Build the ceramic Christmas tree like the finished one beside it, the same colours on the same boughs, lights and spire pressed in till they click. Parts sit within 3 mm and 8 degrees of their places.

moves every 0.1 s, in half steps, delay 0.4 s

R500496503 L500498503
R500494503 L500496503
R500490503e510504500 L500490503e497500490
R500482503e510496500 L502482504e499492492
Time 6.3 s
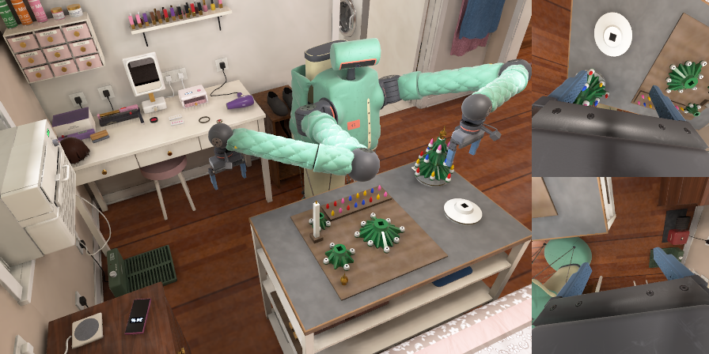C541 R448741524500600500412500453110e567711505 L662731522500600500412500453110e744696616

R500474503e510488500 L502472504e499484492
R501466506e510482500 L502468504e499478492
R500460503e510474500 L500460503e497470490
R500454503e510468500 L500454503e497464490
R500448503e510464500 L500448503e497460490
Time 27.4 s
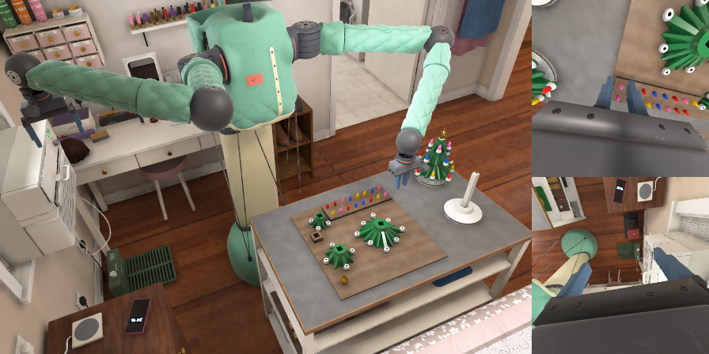C541 R337650483500600500411500454110e456621463 L615766529501600500407501462024e666662635

L448530513e491522461
L466518509
L485506506
L495500504
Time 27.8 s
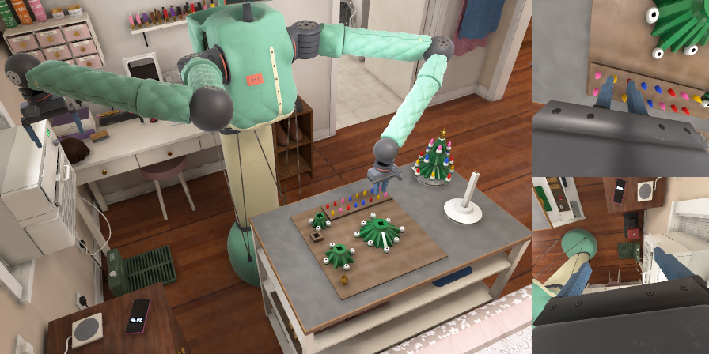C541 R337651483500600500411500454110e456621463 L595778534501600500407501462024e664669626

hold
hold
hold
hold
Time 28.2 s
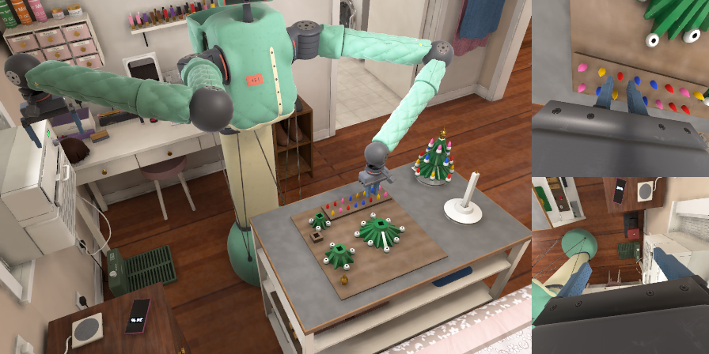C541 R337651483500600500411500454110e456621463 L589782535500600500407500462024e663672622

hold
L502500501
hold
L500498503
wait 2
L499512502
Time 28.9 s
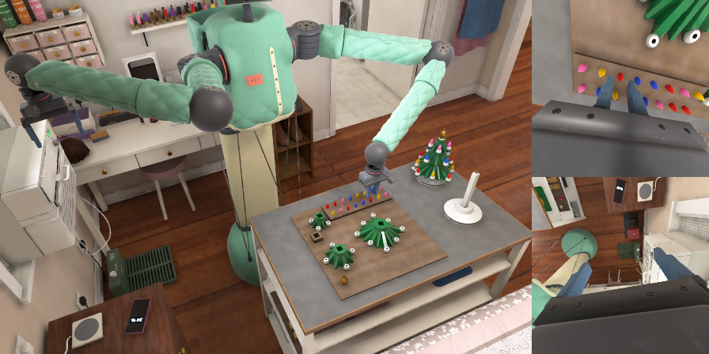C541 R337651483500600500411500454110e456621463 L589783535500600500407500462024e663672622

L498526503
L498530503
L498526503
L499516502
L499508502
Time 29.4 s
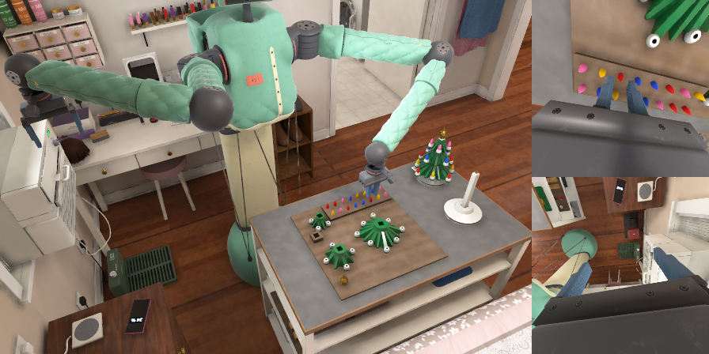C541 R337651483500600500411500454110e456621463 L589783535500600500407500462024e663673622

L500502503
hold
hold
L499498502499500502476
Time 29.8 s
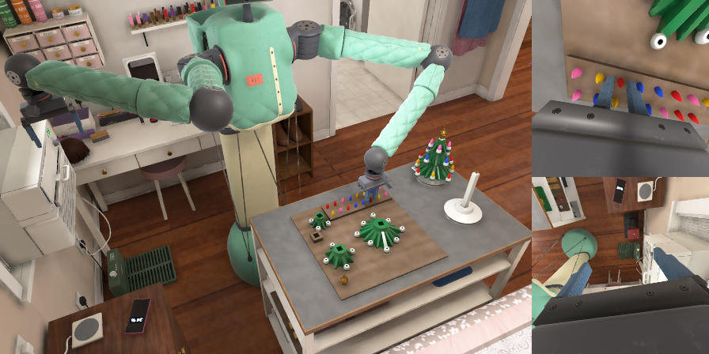C541 R337651483500600500411500454110e456621463 L589789535500600500407500462024e662676621

hold
hold
hold
L499494502
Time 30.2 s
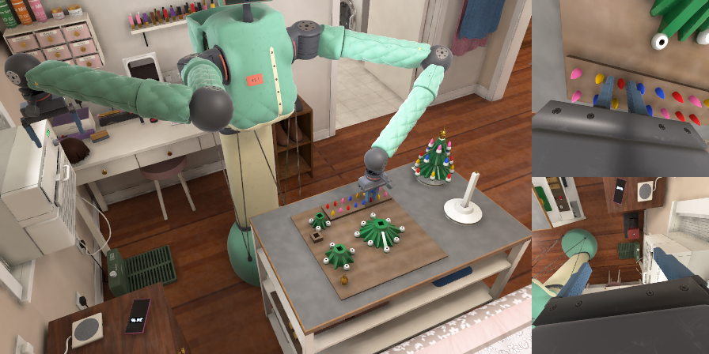C541 R337651483500600500411500454110e456621463 L589790536500600500407500462024e662676621

L498480499
L499466492e499482484
L496458462
L491460431
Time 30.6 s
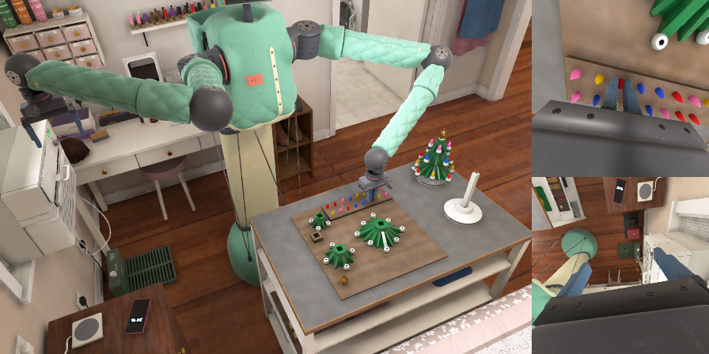C541 R337651483500600500411500454110e456621463 L589790535499600500407499462011e662676621

L491470418
L492478424501500498500
L493484442e485498444
L495488464e488496459
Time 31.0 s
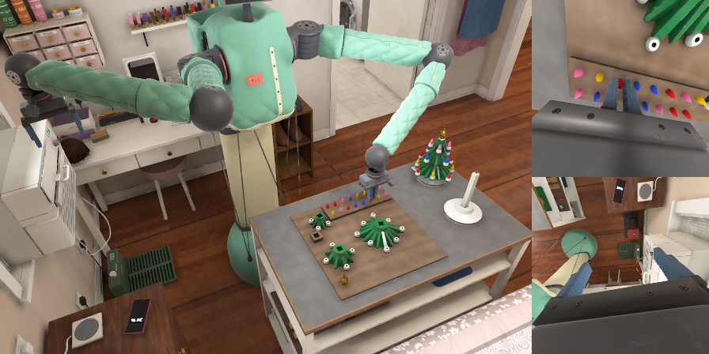C541 R337650483500600500411500454110e456621463 L589784532500600499407499462010e662673619

L498494486
hold
hold
hold
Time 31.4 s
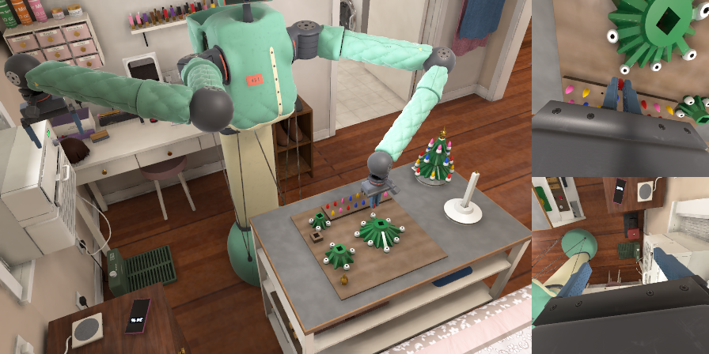C541 R337651482500600500411500454110e456621463 L588780517500600501407500462010e659672607

hold
hold
L500510503
L499520504
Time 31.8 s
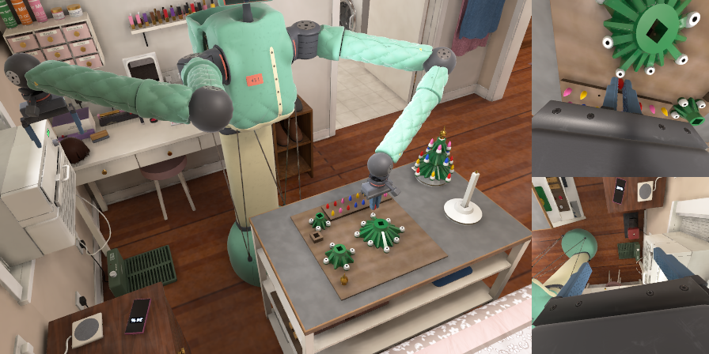C541 R337651483500600500411500454110e455621463 L587779515500600500407500462010e659672605

L499526504
L499524504
L500520503
L499516502
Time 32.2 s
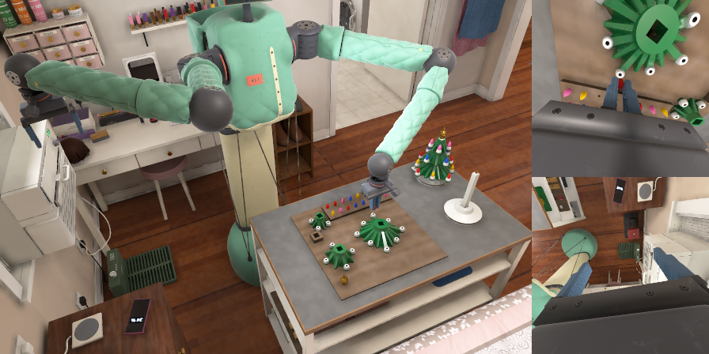C541 R337651483500600500411500454110e456621463 L587780515500600500407500462010e659672605

L499510502
hold
hold
hold
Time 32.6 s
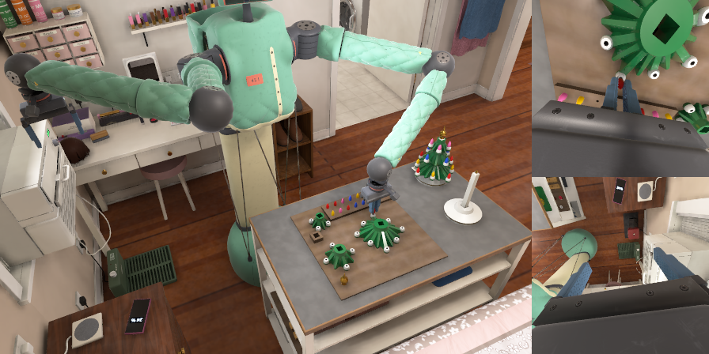C541 R337651483500600500411500454110e456621463 L587786515500600500407500462010e658675604

L500518503
L500532503e492516484
L500526503
L500522503
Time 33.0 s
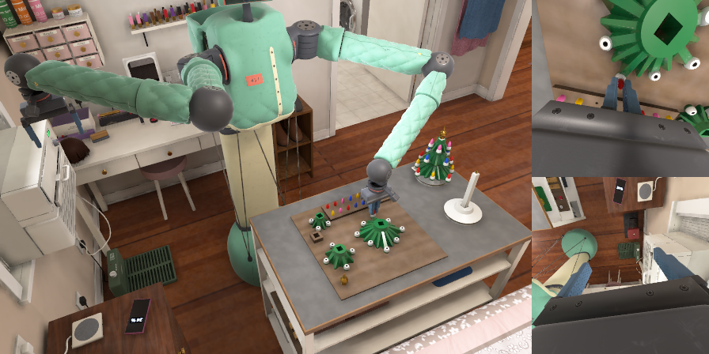C541 R337651483500600500411500454110e456621463 L587787515500600500407500462010e658676604

L500512503
L500500503502500501513
L500498503
hold
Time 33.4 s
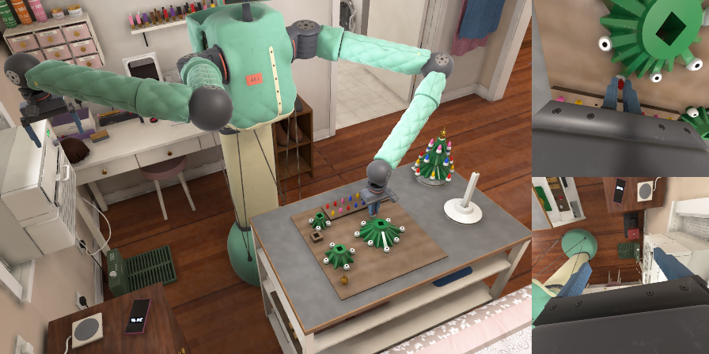C541 R337651483500600500411500454110e456621463 L587788515500600500407500462011e657676603

hold
L498490506
L499474504
L495456504
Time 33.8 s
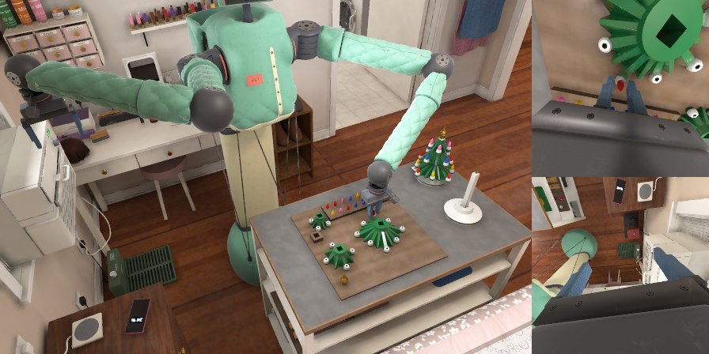C541 R337651482500600500411500454110e456621463 L588788515500600501407500462024e657676603

L480442510
L461442519e500478490
L437474531e494494478
L419510539
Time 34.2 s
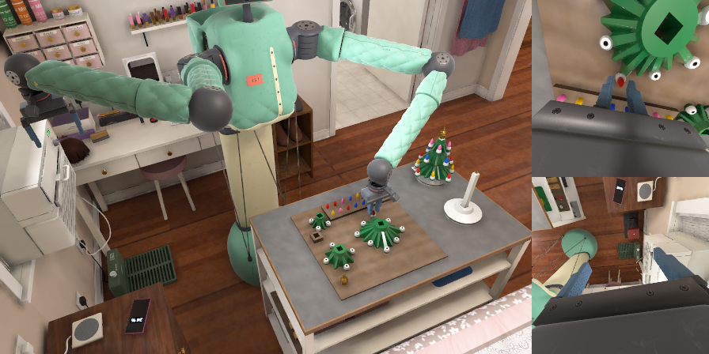C541 R337651483500600500411500454110e455621463 L587785515500600501407500462024e658675604

L420526538500500500500
L433524533
L451514526
L468508519
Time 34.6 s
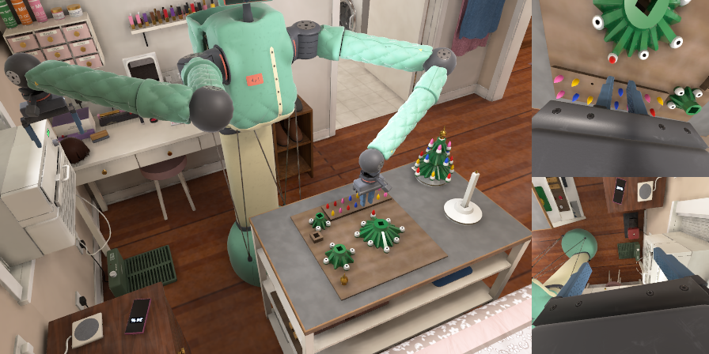C541 R337651483500600500411500454110e456621463 L578778520500600500407500462024e658671604

L486502509
hold
hold
hold
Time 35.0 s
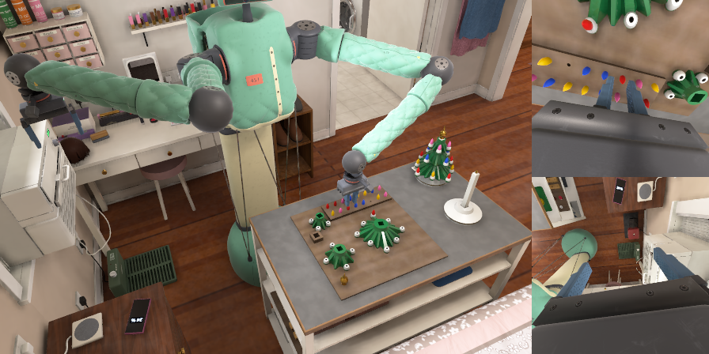C541 R337651482500600500411500454110e456621463 L565782525500600500407500462024e656678599

L500512503
L500526503e494510488
L500530503
L499526502497500500500
L500518503
